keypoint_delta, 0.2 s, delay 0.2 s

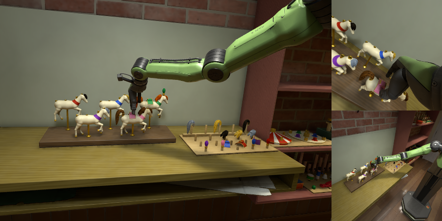R -129 262 1017, -1 100 5, -25 -5 97, 26, tips 15 18 125, 15 75 125, 6 43 74, -10 40 66. Base. Camera 412, 2 25 97, 100 -7 0

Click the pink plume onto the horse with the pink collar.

R521461468509502517512497517t500500500i500500500m500500500r500500500 B500500500
